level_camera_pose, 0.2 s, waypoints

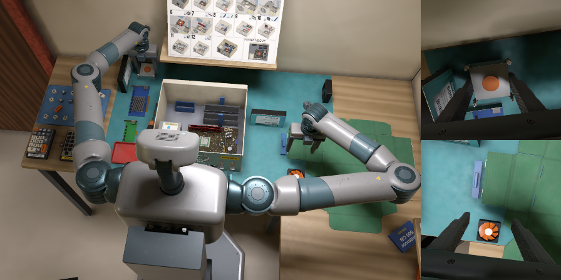R 341 1430 684, -1 100 0, 100 1 -9, 85. L -312 1514 1137, 0 100 0, 100 0 -10, 69. Base. Camera 2401, -1 89 45, 100 1 0
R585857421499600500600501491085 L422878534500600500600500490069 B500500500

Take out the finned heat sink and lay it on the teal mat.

R585857421500600500600499490085 L422880534500600500600500490059
